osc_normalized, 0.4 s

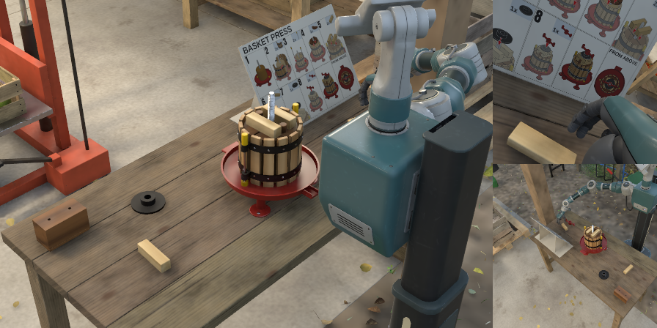R 515 -639 57, 3 15 -99, 97 -22 -1, 44, tips 15 17 124, 24 76 125, 6 76 125, -10 40 66, -21 39 60. Base. Camera -572 988 1258, 57 -57 -59, -71 -71 0

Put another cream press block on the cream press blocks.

[-0.028, -0.009, -0.124, -0.003, 0.006, -0.019, 0.08, 0.000, 0.000, 0.000, 0.000, 0.000, 0.000, 0.000, 0.000, 0.000, 0.000, 0.000, 0.000, 0.000, 0.000, 0.000, 0.000, 0.000, 0.000]
